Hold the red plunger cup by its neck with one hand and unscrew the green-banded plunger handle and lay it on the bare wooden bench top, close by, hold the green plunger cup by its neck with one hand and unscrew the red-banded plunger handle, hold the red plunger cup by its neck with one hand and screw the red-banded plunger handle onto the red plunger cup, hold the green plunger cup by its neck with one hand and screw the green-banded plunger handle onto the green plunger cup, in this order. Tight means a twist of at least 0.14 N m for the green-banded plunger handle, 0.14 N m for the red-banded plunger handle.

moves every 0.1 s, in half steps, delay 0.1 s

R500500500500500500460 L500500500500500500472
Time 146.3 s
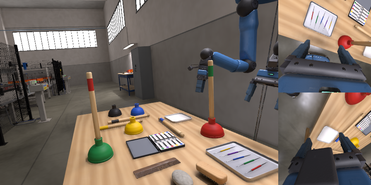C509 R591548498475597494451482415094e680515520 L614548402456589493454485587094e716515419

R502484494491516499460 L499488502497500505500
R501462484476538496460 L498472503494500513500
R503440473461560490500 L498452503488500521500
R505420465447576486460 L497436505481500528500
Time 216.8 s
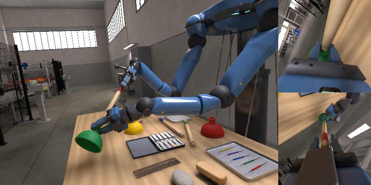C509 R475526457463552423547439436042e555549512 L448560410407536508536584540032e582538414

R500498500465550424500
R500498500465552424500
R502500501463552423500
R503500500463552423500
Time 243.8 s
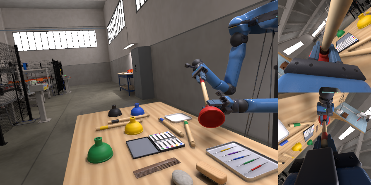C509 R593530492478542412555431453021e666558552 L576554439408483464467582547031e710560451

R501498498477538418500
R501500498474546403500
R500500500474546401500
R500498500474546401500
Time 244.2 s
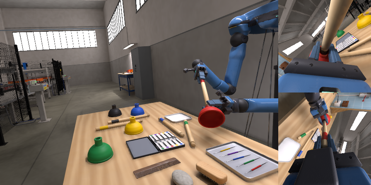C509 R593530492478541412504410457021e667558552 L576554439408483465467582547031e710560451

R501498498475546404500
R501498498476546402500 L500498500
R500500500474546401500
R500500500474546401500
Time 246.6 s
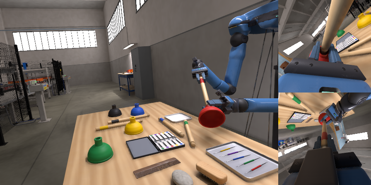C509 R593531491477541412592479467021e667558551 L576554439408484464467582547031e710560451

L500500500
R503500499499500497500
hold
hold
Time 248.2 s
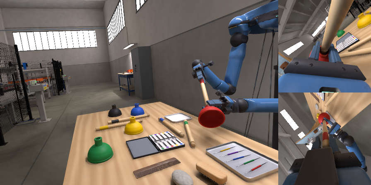C509 R593531491478541412525590536031e666558551 L576554439408483464467582547031e709560451

R503498499524454598500
R500498500524454598500
R499500502524454598500
R500500500526454599500
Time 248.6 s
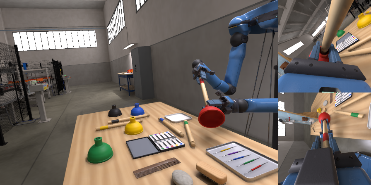C509 R593531491478541412454576547031e666558551 L576554439408483464467582547031e709560451

R500500500526454599500
R502498501524454598500
R502498501524454598500
R500500500524456598500
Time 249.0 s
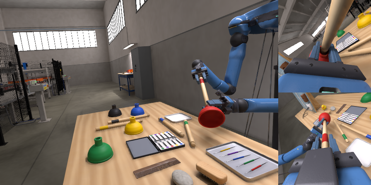C509 R593531491478541411403502525031e666558551 L576554439408483464467582546031e709560451

R500500500526456599500
R502500501526454599500
R502498501526454599500
R500498500524454598500
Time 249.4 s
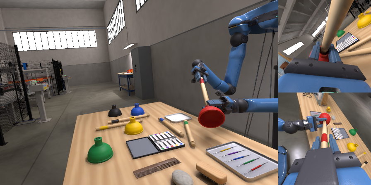C509 R593531491478541412420440492031e667558551 L576554439408483464467582546031e709560451

R501500498524454598500
R500500500524454598500
R500500500526454599500
R500500500526454599500
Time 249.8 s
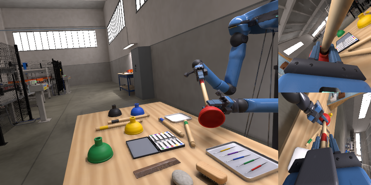C509 R593531491478541412489409460031e666558551 L576554439408483464467582546031e709560451

R502498501522458592469
R502498501513474558500
R500500500505490521500
R500500500
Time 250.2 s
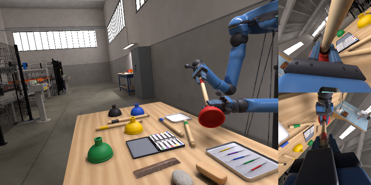C509 R593531491477541412554430454031e667558551 L576554439408483464467582546031e709560451

hold
hold
hold
hold
R502498501488520458500
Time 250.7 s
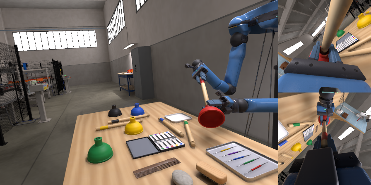C509 R593531491478541412556431454021e666558551 L576554439408483464467582547031e710560451

R501498498478540417500
R501498498475544404500
R500500500476546402500
R500500500474546401500
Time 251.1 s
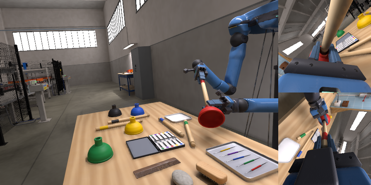C509 R593531490478541412505410457021e667558551 L576554439408484464467582547031e710560451

R502500501474546401500
R503498499474546401500
R501498498474544401500
R501498498476544402500
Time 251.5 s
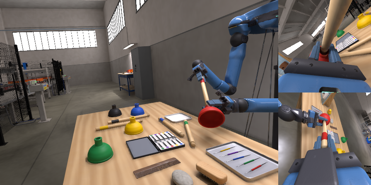C509 R593531490477541412423437491021e667558551 L576554439408484464467582547031e710560451

R500500500474544401500
R502500501474544401500
R502500501474544401500
R503498499474544401500
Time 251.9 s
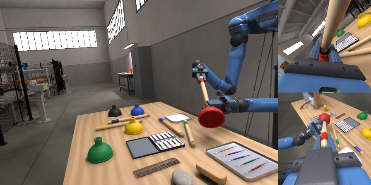C509 R592531490477541412403498524021e667558551 L576554439408484464467582547031e710560451

R501498498474544401500
R501498498474544401500
R501500498474544401500
R502500501473544400500
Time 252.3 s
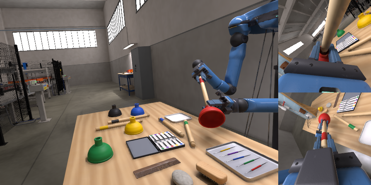C509 R592531490477541412442567547021e667558551 L576554439408483464467582547031e709560451

R502500501473544400500
R503498499474544401500
R501498498474544401500
R501500498474544401500
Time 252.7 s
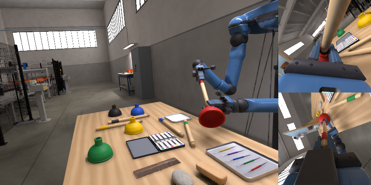C509 R592531490477542412520591537021e667558551 L576554439408483464467582546031e709560452

R500500500473544400500
R502500501473544400500
R503500499474544403500
R503500499474544403500
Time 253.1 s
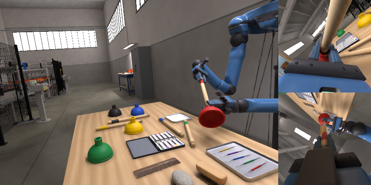C509 R592531490477541412585552503021e667558551 L576554439408483464467582546031e709560451

R501498498474544401500
R501498498474544401500
R500500500475542408510
R502500501485526443500
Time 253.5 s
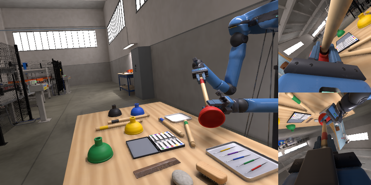C509 R592531490477542412592479466021e667558551 L576554439408483464467582546031e710560451

R502498501495508479500
hold
hold
R500500500
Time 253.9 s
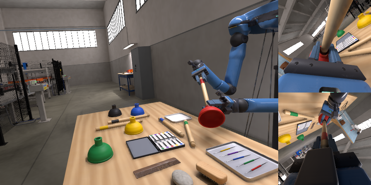C509 R593531490477541412579455459031e667558551 L576554439408483464467582547031e709560451

R500500500501496507500
R500500500510480541500
R500500500520464578500
R500498500523456595500
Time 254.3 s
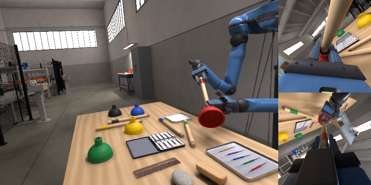C509 R592531490478541412587467463031e667558551 L576554439408483464467582546031e709560451

R502498501524454598500
R502500501526454599500
R501500498526454599500
R501500498526454599500
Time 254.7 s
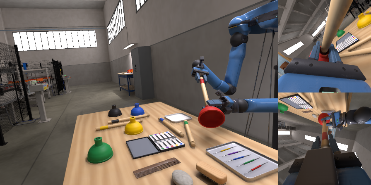C509 R592531490478541412591541496031e667558551 L576554439408483464467582546031e709560451

R500498500524454598500
R502498501524454598500
R502500501526454599500
R500500500526454599500
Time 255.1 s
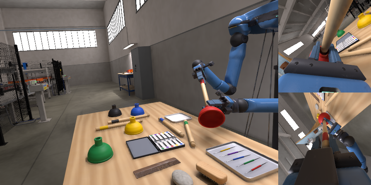C509 R592531489478541412535588532031e667558551 L576554439408483464467582547031e709560451

R500500500526454599500
R500500500524454598500
R500498500524454598500
R502498501526454599500
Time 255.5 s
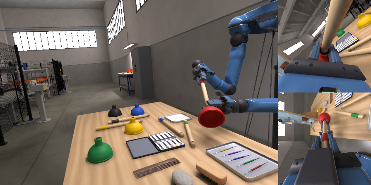C509 R592531489478541412454576547031e667558551 L576554439408483464467582546031e709560451

R502498501526454599500
R500500500524454598500
R500500500524454598500
R502500501526454599500
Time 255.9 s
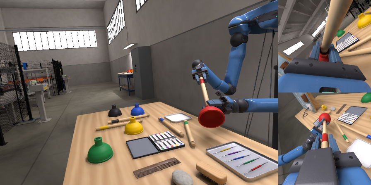C509 R592531489478541411405512529031e666558551 L576554439408483464467582546031e709560451

R502498501526456599500
R500498500524456598500
R500500500526454599500
R500500500526454599500
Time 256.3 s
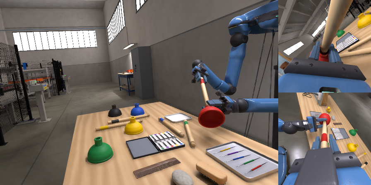C509 R592531490478541412420440492031e667558551 L576554439408483464467582546031e709560451

R500500500524454598500
R500500500524454598500
R502500501526454599500
R502498501524454598500
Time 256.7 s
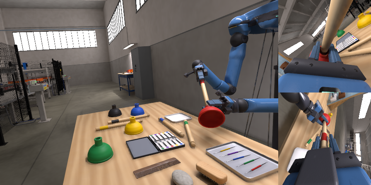C509 R592531490478541412490409460031e667558551 L576554439408483464467582546031e709560451

R500498500522458592469
R500500500514474557500
R502500501506490519500
hold
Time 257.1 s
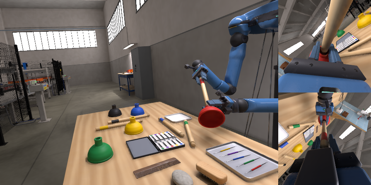C509 R592531490478541412555430454029e666558551 L576554439408483464467582546031e709560451

hold
hold
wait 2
R501498498488520458500
R501498498478540417500
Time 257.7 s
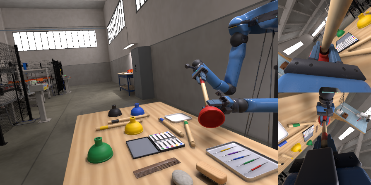C509 R592531490478542412555431454021e666558551 L576554439408483464467582547031e709560451

R500500500475546404500
R500500500475546404500
R500500500476546402500
R500498500476546402500
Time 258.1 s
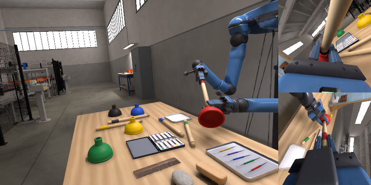C509 R592531489478541412474410465021e667558551 L576554439408484464467582547031e710560451

R501500498476546402500
R501500498474546401500
R500500500474546401500
R500498500477544400500
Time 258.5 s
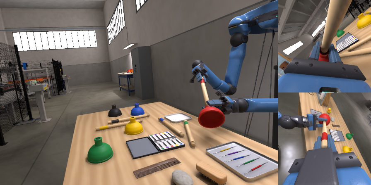C509 R592531489477541411412452501021e667558551 L576554439408484464467582547031e710560451

R500498500477544400500
R503500499474546401500 L500498500497500501500
R503500499474544401500
R503500499474544401500
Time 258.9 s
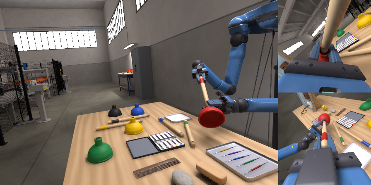C509 R592531489477541412411526536021e667558551 L576554439408483464467582547031e710560451

R503500499475544399500
R500500500475544399500
R500500500474542401500
R503500499474544401500
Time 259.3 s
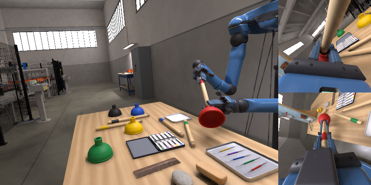C509 R592531489477541412460578547021e667558551 L576554439408483464467582546031e710560451

R503498499474544401500
R503498499474544401500
R501500498474544401500
R501500498473544400500
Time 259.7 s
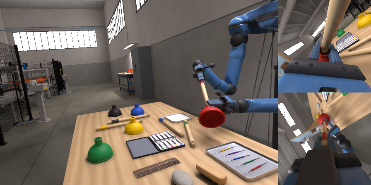C509 R592531489477542412549583526021e667558551 L576554439408483464467582546031e710560451

R501500498473544400500
R501500498474544403500
R503498499474544401500
R503498499473544400500
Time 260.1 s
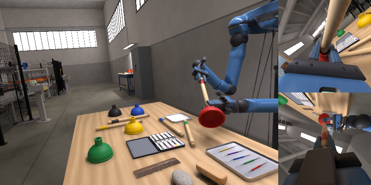C509 R592532489477542412593536493021e667558551 L576554439408483464467582546031e709560451

R501500498474544401500
R501500498475542408510
R500500500485526443500
hold
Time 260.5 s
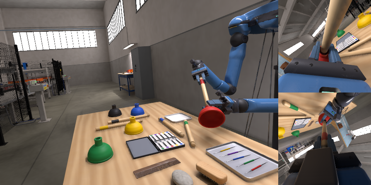C509 R592532489477542412584463461021e667558551 L576554439408483464467582546031e710560451

hold
hold
R502498501
R502498501501498507500
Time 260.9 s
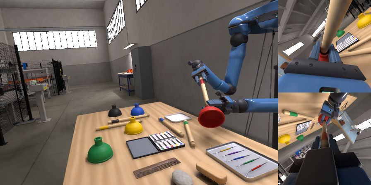C509 R592532489478541412579455459031e667558551 L576554439408483464467582546031e709560451

R500500500509482539500
R500500500519466573500
R500498500522458588500
R502498501523458591500
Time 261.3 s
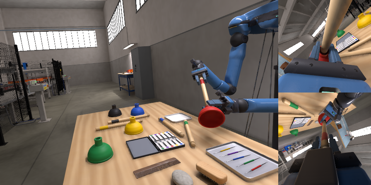C509 R592532489478541412593483468031e667558551 L576554439408483464467582546031e709560451

R502500501523458591500
R500500500521460585469
R500500500514476552500
R500500500504492518500
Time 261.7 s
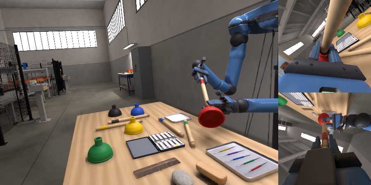C509 R592532489478541412587550501031e667558551 L576554439408483464467582546031e709560451

hold
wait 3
L502498501502500501500
hold
hold
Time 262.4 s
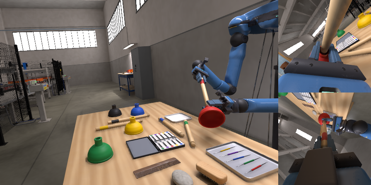C509 R592532489477541412583556505021e667558551 L576554439408483464467582546031e710560451

R501498498490516463500
R501498498480532429500
R501500498479538419500
R503500499478538417500
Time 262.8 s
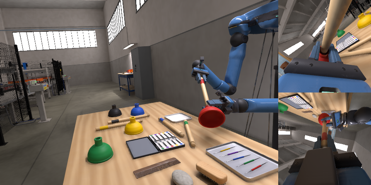C509 R592532489477541412596525487021e667558551 L576554439408483464467582546031e709560451

R500500500478538417500
R500500500480536422500
R500498500486526441500
R503498499492516464500 L500498500
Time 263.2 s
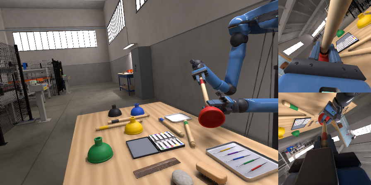C509 R592532489477541412584462461021e667558551 L576554439408484464467582547031e710560451

R503500499495508484500
hold
hold
hold
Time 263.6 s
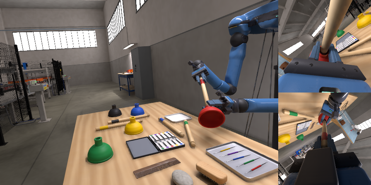C509 R592532488477541412579456458021e667558551 L576554439408483465467582547031e710560451

R500498500499498497515
hold
hold
hold
R502500501500500500500
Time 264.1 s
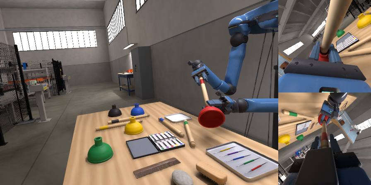C509 R592532488478541412579455459036e667558551 L576554439408483464467582547031e709560451

hold
hold
hold
R504490522500500500508
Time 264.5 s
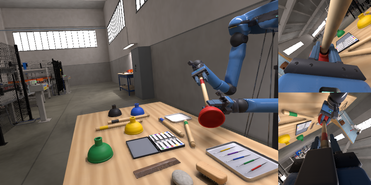C509 R592532488478541412579455459036e667558551 L576554439408483464467582547031e709560452

R512478547501500503500
R519468568502498505500
R522462579502496505500 L502500501503500499500
R518466570502496505500 L503504499519498494500
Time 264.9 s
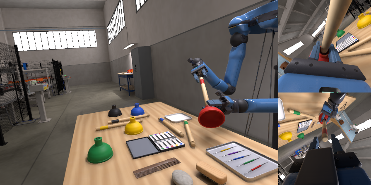C509 R595526500477541412581457459044e666558553 L576554439408483464467582547031e709560451

R513474554502496505500 L505510498539498491500
R508486529501498503500 L507514499551498488500
L509516500557498486500
L510518503564500486500
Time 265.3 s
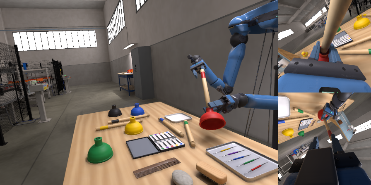C509 R597522510478541412582460460044e664557556 L577557438408502460471566569031e710560452

L512520504574500484500
L512526506577498481500
L512534508579498482500
L510538507565500487500
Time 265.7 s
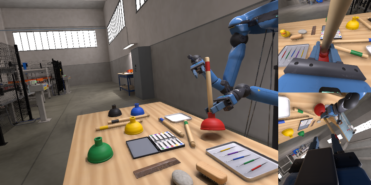C509 R597522509478541412582460460044e664557556 L580563440412538472477515596031e710560451

L505536503536500492500
L502528501511500497525
L502512501503500499500
L502502501
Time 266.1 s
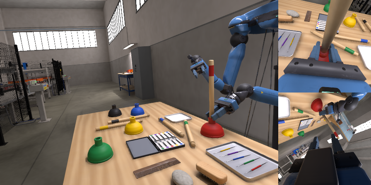C509 R597522509478541412582460460044e664557556 L581569440413545480477500597031e710560451

hold
hold
hold
hold
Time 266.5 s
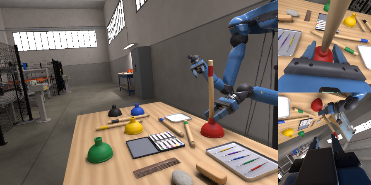C509 R597522509478541412582460460044e664557556 L581569440413545480477500597056e710560451

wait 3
R486518484504498502503 L519490503500500500510
R471538465508496506500 L538480509502498501500
R459556449511492510500 L558474510517494502500
R451566439514490512500 L568472508537486506500
